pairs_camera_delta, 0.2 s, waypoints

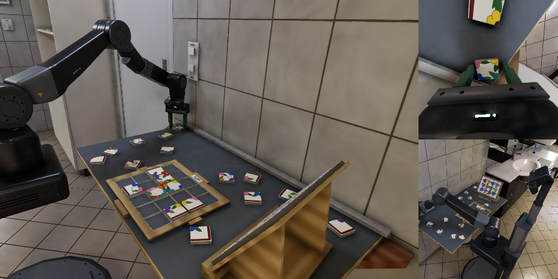R -159 -67 1324, -4 92 39, -94 -16 29, 65. Base. Camera 500, 4 -92 -40

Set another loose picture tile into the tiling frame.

position x=+1 y=+0 z=+0 grip=-18 | base forward=+0 left=+0 turn_left=+0.0
